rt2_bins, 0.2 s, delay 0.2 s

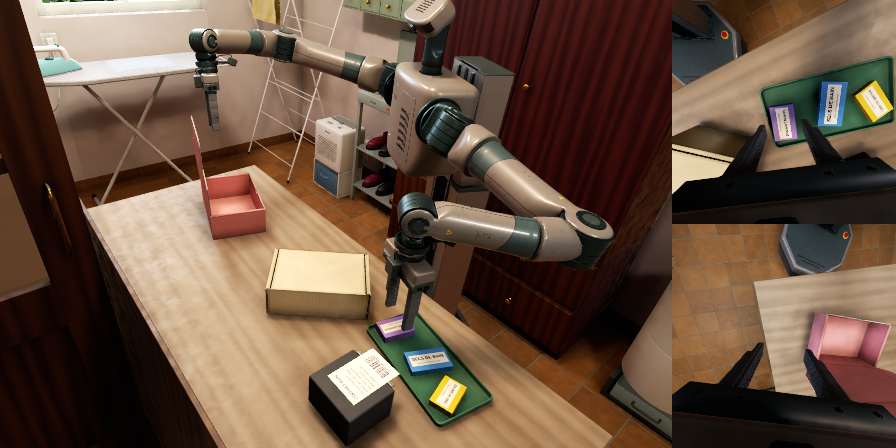R 701 -209 203, -3 17 -99, -15 97 17, 75. L 306 595 65, 0 0 -100, -17 99 0, 66. Base. Camera 634 1255 767, -21 -81 -55, -98 21 6

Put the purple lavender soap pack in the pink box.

0 128 128 128 128 128 128 106 128 129 115 128 128 128 136 128 128 128
